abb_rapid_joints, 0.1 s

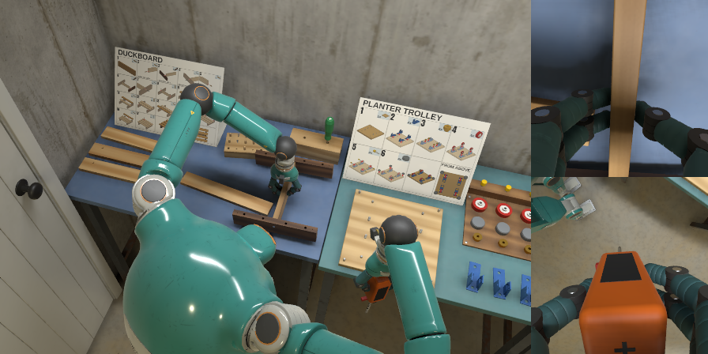R joints 131 101 -92 128 126 -100 82, 268 -300 369, -2 -1 -100, 89 -46 -2, 35, tips 0 -25 144, 12 27 146, -12 28 146. L joints 96 55 -105 101 -86 59 4, 448 184 59, 1 0 -100, 51 -86 1, 11, tips 0 17 144, 12 -11 146, -12 -11 146. Torso joints 488. Base. Camera -256 -487 1483, 40 43 -81, 73 -69 -1
T_ROB_R: MoveAbsJ [131.4,100.7,-92.3,128.4,126.3,-99.8,82.1], vmax, fine, tool0;
T_ROB_R: g_MoveTo 35.0;
T_ROB_R: Set_thumb [0.0,-24.6,143.9];
T_ROB_R: Set_index [11.5,27.4,146.2];
T_ROB_R: Set_middle [-11.5,27.8,146.0];
T_ROB_L: MoveAbsJ [95.9,55.3,-105.2,101.3,-85.9,59.3,3.6], vmax, fine, tool0;
T_ROB_L: g_MoveTo 11.2;
T_ROB_L: Set_thumb [0.0,17.1,143.8];
T_ROB_L: Set_index [11.5,-11.2,145.7];
T_ROB_L: Set_middle [-11.5,-11.2,145.8];
Set_torso [488.3];
Set_base [0.0,0.0,0.0];

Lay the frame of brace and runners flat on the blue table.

T_ROB_R: MoveAbsJ [131.4,100.6,-92.3,128.3,126.3,-99.8,82.1], vmax, fine, tool0;
T_ROB_R: g_MoveTo 20.2;
T_ROB_R: Set_thumb [0.0,10.8,126.2];
T_ROB_R: Set_index [11.5,-3.2,134.2];
T_ROB_R: Set_middle [-11.5,-2.9,134.9];
T_ROB_L: MoveAbsJ [94.3,54.0,-106.0,100.2,-87.1,57.6,3.9], vmax, fine, tool0;
T_ROB_L: g_MoveTo 0.0;
T_ROB_L: Set_thumb [0.0,-15.7,124.8];
T_ROB_L: Set_index [11.5,15.7,130.8];
T_ROB_L: Set_middle [-11.5,15.8,130.8];
